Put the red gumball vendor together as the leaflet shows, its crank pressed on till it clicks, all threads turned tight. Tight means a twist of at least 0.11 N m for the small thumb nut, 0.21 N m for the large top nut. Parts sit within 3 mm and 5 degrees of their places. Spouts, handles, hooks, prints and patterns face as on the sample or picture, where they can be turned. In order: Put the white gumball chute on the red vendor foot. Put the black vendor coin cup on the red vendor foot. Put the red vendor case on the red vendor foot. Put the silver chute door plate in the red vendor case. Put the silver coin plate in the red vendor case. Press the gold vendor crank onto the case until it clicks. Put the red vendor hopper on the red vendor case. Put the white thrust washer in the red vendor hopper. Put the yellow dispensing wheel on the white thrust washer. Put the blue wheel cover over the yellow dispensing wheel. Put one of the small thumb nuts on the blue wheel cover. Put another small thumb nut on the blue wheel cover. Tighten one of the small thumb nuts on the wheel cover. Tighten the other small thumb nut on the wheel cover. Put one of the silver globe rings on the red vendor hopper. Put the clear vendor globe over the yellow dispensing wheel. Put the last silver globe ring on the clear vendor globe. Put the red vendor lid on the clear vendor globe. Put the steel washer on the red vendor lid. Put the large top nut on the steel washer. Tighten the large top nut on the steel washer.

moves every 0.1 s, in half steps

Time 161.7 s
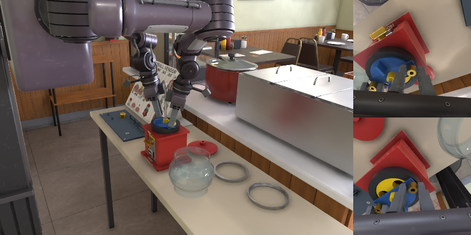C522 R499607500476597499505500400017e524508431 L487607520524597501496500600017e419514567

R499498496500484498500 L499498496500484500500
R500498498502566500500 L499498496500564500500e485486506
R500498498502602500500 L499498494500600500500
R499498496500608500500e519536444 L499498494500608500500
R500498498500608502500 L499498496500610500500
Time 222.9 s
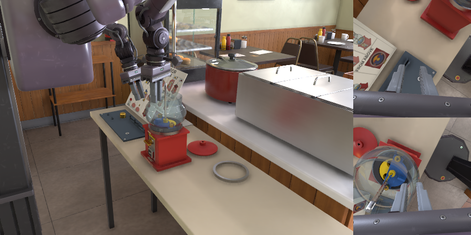C522 R486582497500600500449500414016e515476438 L463605562530594483452499412027e376505568

R499438471500508498510
R512478451500512500500
R532530438500514500500e528512458
R547562442500514500500e530528465
R553574456500514500500e527538477
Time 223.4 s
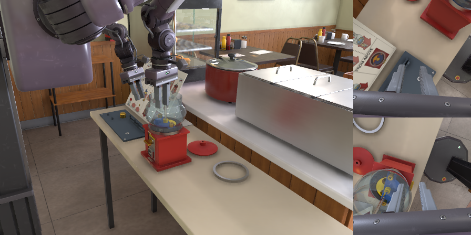C522 R494586484500600500439500420026e520476427 L463605562530594483452500412027e376505568

R554578468500514500500e525544483
R556576475500514500500e522548488
R559576479500514500500e518548491
R559576481500514500500e516552492
R562576486502514500500e519568485
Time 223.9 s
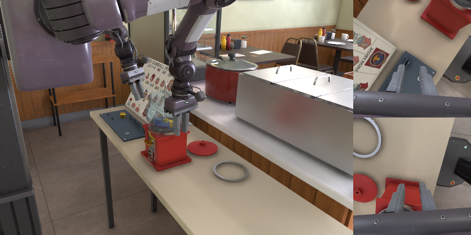C522 R510607479500600500429500429026e526489423 L463605562530594483452499412027e376505568

R563576490502514500500e518580481
R564574494500514498500e512578489
R565574498500514498500e502568500 Le509500502
R566572500502514500500e499570502
R565570502502514500500e493568506
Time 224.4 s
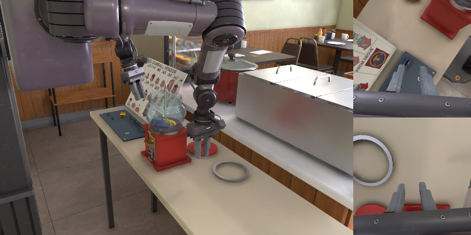C522 R529629478500600500420500440026e528509420 L463605562530594483452500412027e376504568

R565568504502514500500e487560522
R562562507501512498500
R549546506500510498500
R534530504500508500500
R517514502
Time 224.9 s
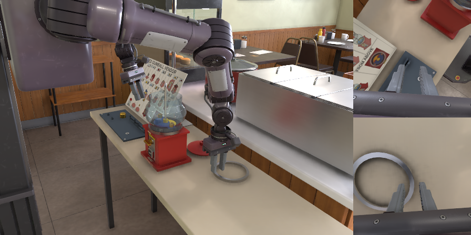C522 R542642480500600500415500448026e524522426 L463605562530594483452499412027e375505568

R503504497
hold
hold
R499510496
R499520496
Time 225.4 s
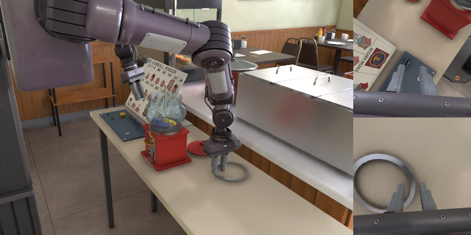C522 R542644480500600500415500448026e524523427 L463605562530594483452500412027e375505568

R499520496
R499514496
R499508496
hold
hold
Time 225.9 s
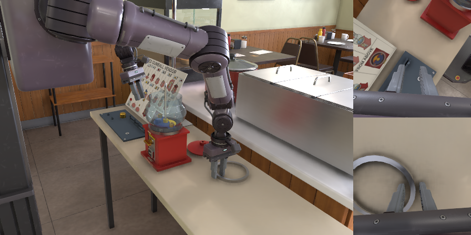C522 R542647480500600500415500448026e523526428 L463605562530594483452499412027e375505568

R498498499501500498474
hold
R499498496500500500500
R499498496
hold
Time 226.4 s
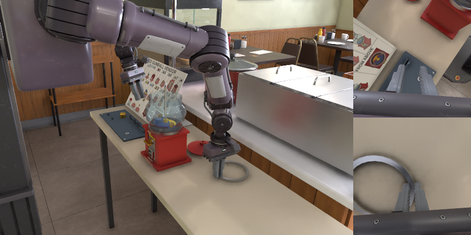C522 R542647480501600500415501448009e523526428 L463605562530594483452499412027e375505568

hold
hold
hold
R499476496500496500500
R500448492500492500500
R498420484500484500500
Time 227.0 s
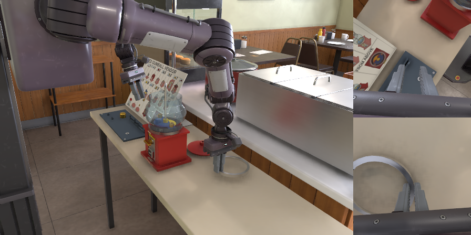C522 R542640479501600500417501444008e525522425 L463605562530594483452499412027e375505568

R492404475500476500500
R485398475500474500500
R478398479500474500500
R473398484500472500500
R468398488498472500500e502430475
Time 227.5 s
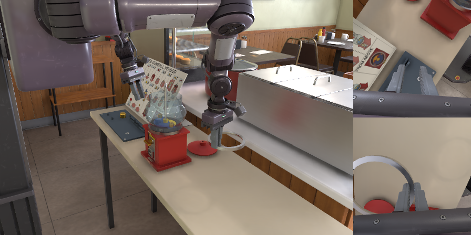C522 R537612474501600501435501424008e530502413 L463605562530594483452499412027e375505568

R461402493499472502500e496432484
R454404499499472502500
R452404504500472500500
R449406509500474500500
R444410514500474500500
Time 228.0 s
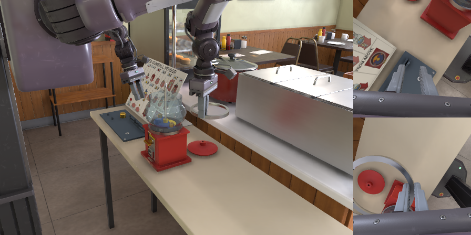C522 R524585475501600501456501410008e528485408 L463605562530594483452499412027e375505568

R441416519500472500500
R438420524498472500500e480452526
R433424529498472500500e476452535
R427432539500472500500e475460541
R425446544500474502500e474470550
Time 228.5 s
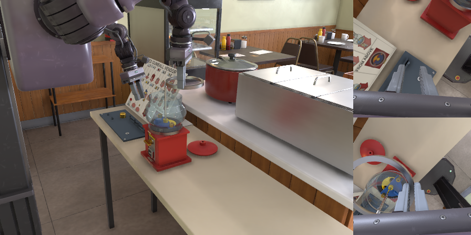C522 R506565485501600500482500402008e523472415 L463605562530594483452499412027e376504568

R424470550500474502500
R429498553500474500500
R454542537502480500500
R481576515502490501500
R498574500502496501500
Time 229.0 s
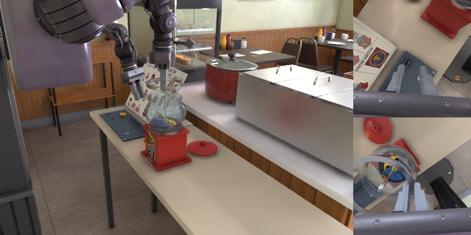C522 R493574495500600500500500400008e518474430 L463605562530594483452499412027e376504568

R503552495
R500526494
hold
hold
R498498499
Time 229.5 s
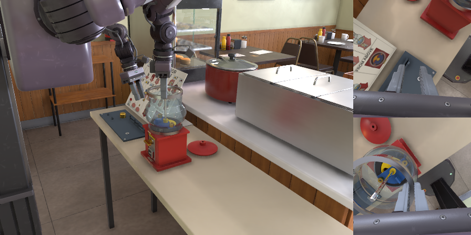C522 R493579495501600500500500400008e519478432 L463605562530594483452500412027e376504568

hold
R502506500498500500500e494498510
R502512500
R500512500
R500512498
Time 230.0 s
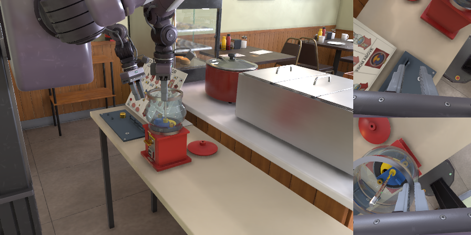C522 R493582495500600499500499400008e519479433 L463605562530594483452499412027e376504568

R499510496
R499510496
hold
R500504500
hold
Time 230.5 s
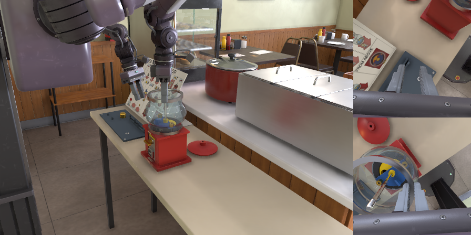C522 R493583495500600499500499400008e519480434 L463605562530594483452500412027e376504568

R500504498500500500500
R500502498
R500494498
R500484498
hold
R499492496
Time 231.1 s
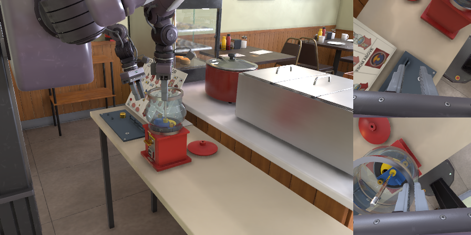C522 R494581495500600499500499400008e519479433 L463605562530594483452499412027e376505568

hold
hold
R500500498499500502500
R500500498497500505500
R499498496497500505500
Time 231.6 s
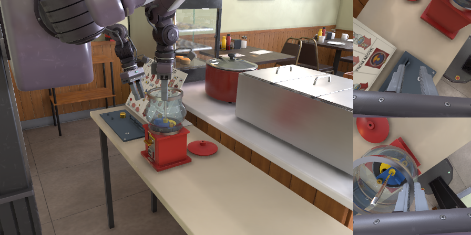C522 R494581495498600497500497400008e519479434 L463605562530594483452499412027e376504568

R499498496
R499504496
R499508496
R499510496
R500510498
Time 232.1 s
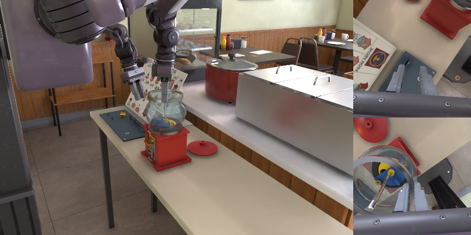C522 R494583495497600497500497400008e519480434 L463605562530594483452499412027e376504568

R500506498
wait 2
R497498497500500500510
R497498497500500500508
hold
R500500498
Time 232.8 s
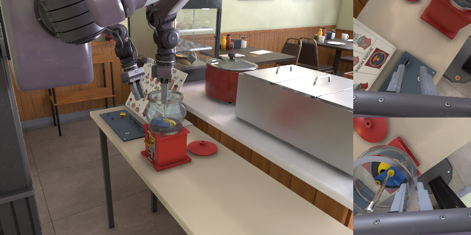C522 R493584495497600497500497400018e519481434 L463605562530594483452499412027e376504568

hold
hold
R499498496
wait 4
R499480496 L511514518500500500515
R500460494 L526530537
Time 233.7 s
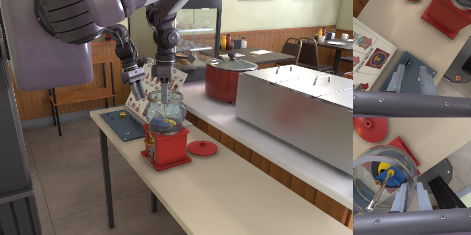C522 R493582495497600497500497400016e519480434 L464606564530594483452499412027e377505568

R513448484 L548542535
R527446468 L570550523
R544470447e513476445 L584548497e607516508
R556504428 L588542473502498500500e605518500
R559522423 L587536459
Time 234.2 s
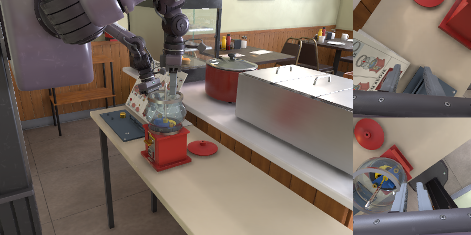C522 R503574485497600497500497400016e522474420 L483619567530594483452499412042e402508571

R559528423 L585532451
R557530425 L581528446
R556532428e512512443 L578526443
R557530432 L577524439
R552526435 L576522435
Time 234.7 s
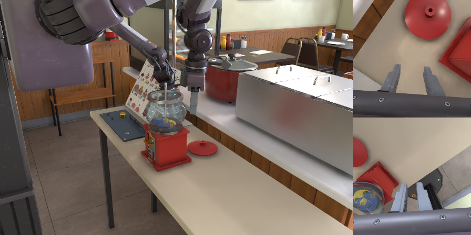C522 R519582465497600497500497400016e527478401 L506628553530594483453499412042e425516565

R540518446e507522455 L575520431
R527508462e506524467 L575518431
R513504480e504518484 L569518433
R503500495 L565514438
R498498500500500498500 L552510452
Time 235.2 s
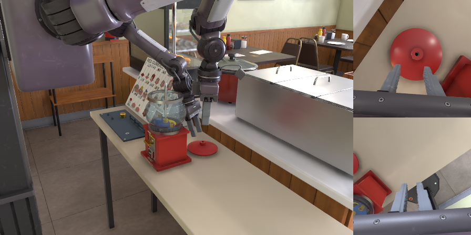C522 R526585457497600497500497400016e528482392 L527634534530594483453500412042e444524551

L534508464
L514504482
hold
hold
hold
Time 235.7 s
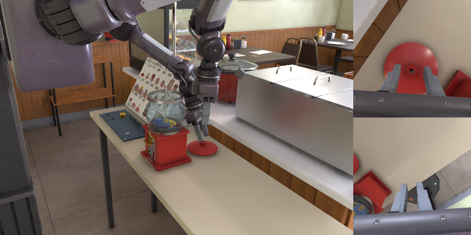C522 R526585457498600497500497400016e528482393 L532635529530594484453500412042e449526546

L498498500
R496498501
R497498503
R496498501
hold
hold
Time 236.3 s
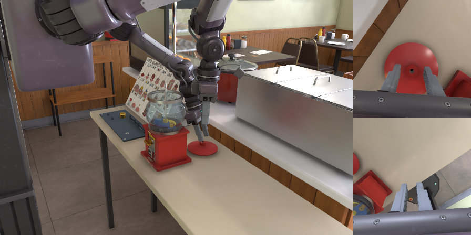C522 R526585457498600497500497400016e528482393 L532635530530594484453500412042e449526546

hold
L496514499502500500500
L496530499
L496532499
L496522501
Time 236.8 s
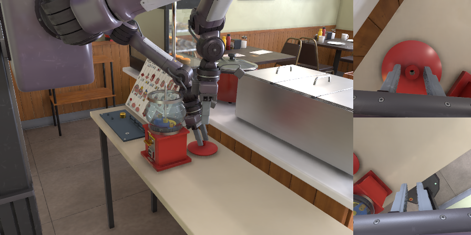C522 R526585457498600497500497400016e528482393 L532641530530594484453500412042e450529544

L496512499
hold
L498498499500500500460
L498498499500500500460
L498498500500500500460
hold
